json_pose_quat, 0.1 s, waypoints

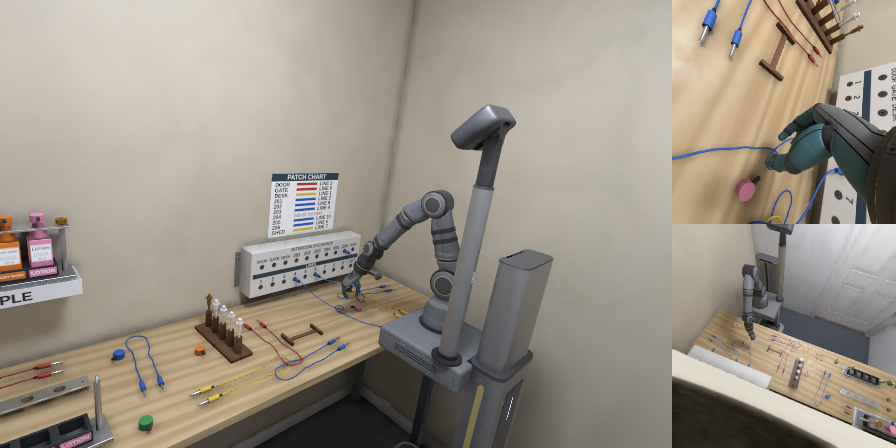R 419 73 111, 10 -39 -92, 49 82 -30, 15, tips 13 20 105, 13 59 106, 6 36 62. Base. Camera -513 1120 777, 69 -68 -26, -67 -73 11
{"arm": {"position": [0.419, 0.073, 0.111], "rotation": [0.099, 0.240, 0.949, -0.181], "gripper": 0.015, "thumb": [0.013, 0.020, 0.105], "index": [0.013, 0.059, 0.106], "middle": [0.006, 0.036, 0.062]}, "base": [0.000, 0.000, 0.000]}

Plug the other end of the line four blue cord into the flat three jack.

{"arm": {"position": [0.402, 0.062, 0.106], "rotation": [0.033, 0.135, 0.971, -0.197], "index": [0.013, 0.059, 0.105], "middle": [0.006, 0.037, 0.062]}}
